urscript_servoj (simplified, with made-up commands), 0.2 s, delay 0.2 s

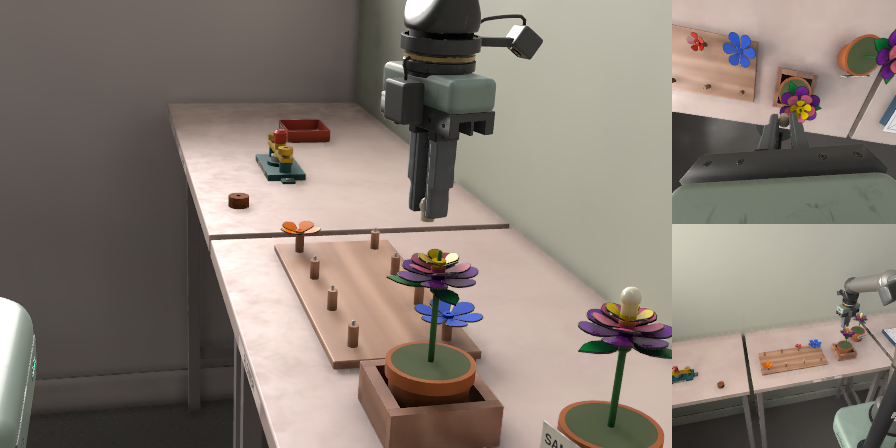R joints 13 15 17 105 -5 61 -9, 506 13 1065, 0 0 -100, 26 -97 0, 15. Torso joints 524. Camera 224 -749 1312, 23 92 -32, 97 -23 4
servoj([0.2192, 0.2690, 0.2935, 1.8241, -0.0877, 1.0592, -0.1574])
rq_move(221)
set_torso([0.524])

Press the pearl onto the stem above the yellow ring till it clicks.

servoj([0.2609, 0.2898, 0.2718, 1.8181, -0.0853, 1.0516, -0.2216])
rq_move(226)
